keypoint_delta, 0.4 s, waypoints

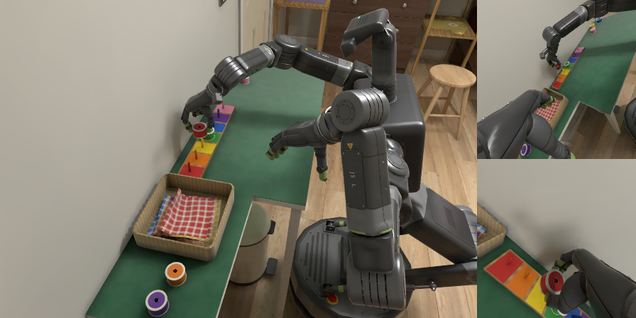R -132 667 899, 1 100 0, -99 1 15, 41, tips 15 17 124, 24 74 125, 6 73 125, -10 42 56, -22 41 51. L 134 515 562, 0 100 0, 72 0 -70, 96, tips 15 12 123, 21 -106 124, 4 -106 125, -13 -107 122, -28 -104 102. Base. Camera 1598, 0 67 75, 100 1 0

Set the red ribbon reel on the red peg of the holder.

R477501420485500503514499497t501512498i499494498m500494498r500500500l500500500 L500500500500500500500500500 B500500500
